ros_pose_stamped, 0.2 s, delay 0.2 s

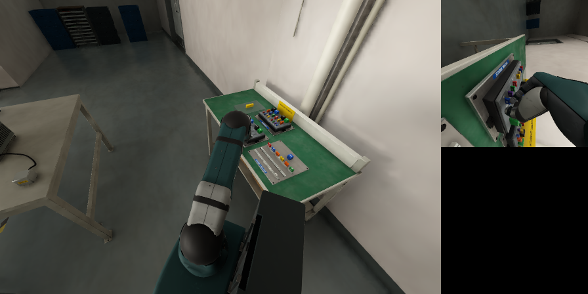R 97 -744 872, -45 -52 -72, 71 -70 6, 2, tips 15 35 124, 16 60 125, 7 44 74. Base. Head -68 46. Camera -30 98 1618, 26 -64 -72, -93 -38 0
pose: {position: {x: 0.0971, y: -0.7443, z: 0.8722}, orientation: {x: 0.861, y: 0.346, z: -0.332, w: 0.169}}
gripper: {position: 0.0021}
thumb: {thumb_x: 0.0149, thumb_y: 0.0348, thumb_z: 0.1241}
index: {index_x: 0.0156, index_y: 0.0600, index_z: 0.1254}
middle: {middle_x: 0.0066, middle_y: 0.0439, middle_z: 0.0735}
base: {forward: 0.0000, left: 0.0000, turn_left: 0.000}
head: {pan: -1.184, tilt: 0.804}

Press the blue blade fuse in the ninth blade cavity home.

pose: {position: {x: 0.0977, y: -0.7438, z: 0.8745}, orientation: {x: 0.861, y: 0.348, z: -0.331, w: 0.166}}
gripper: {position: 0.0006}
thumb: {thumb_x: 0.0153, thumb_y: 0.0353, thumb_z: 0.1241}
index: {index_x: 0.0165, index_y: 0.0559, index_z: 0.1245}
middle: {middle_x: 0.0066, middle_y: 0.0440, middle_z: 0.0727}
head: {pan: -1.182, tilt: 0.804}
